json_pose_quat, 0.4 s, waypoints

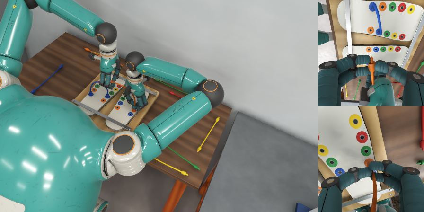R 413 -104 836, -4 -12 -99, -24 -96 12, 0, tips 0 -7 130, 12 5 131, -12 6 131. L 389 -5 935, 3 -11 -99, 100 4 2, 6, tips 0 14 130, 12 -9 131, -12 -9 130. Base. Camera -280 -398 1752, 62 17 -76, 43 -89 15
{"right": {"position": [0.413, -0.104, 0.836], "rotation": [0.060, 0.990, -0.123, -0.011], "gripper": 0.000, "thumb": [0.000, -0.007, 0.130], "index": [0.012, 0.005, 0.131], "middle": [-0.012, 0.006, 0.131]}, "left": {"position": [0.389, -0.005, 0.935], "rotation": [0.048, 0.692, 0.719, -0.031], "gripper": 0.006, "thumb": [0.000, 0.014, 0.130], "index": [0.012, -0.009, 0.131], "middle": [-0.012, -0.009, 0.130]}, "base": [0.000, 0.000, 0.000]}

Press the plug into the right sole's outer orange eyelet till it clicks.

{"right": {"position": [0.415, -0.100, 0.818], "rotation": [0.055, 0.991, -0.124, -0.009], "gripper": 0.001, "thumb": [0.000, -0.001, 0.129], "index": [0.012, 0.000, 0.131], "middle": [-0.012, 0.000, 0.131]}, "left": {"position": [0.390, -0.004, 0.935], "gripper": 0.000, "thumb": [0.000, 0.009, 0.126], "index": [0.012, -0.005, 0.129], "middle": [-0.012, -0.003, 0.127]}, "base": [0.001, -0.001, 0.000]}
